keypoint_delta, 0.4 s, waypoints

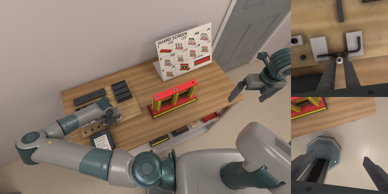R 434 706 353, 0 100 0, 100 0 -1, 128. L -237 1056 365, 0 100 1, 92 0 40, 19. Base. Camera 1084, -3 89 46, 100 3 0

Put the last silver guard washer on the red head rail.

R500500500 L509365503496500498505500503 B500500500
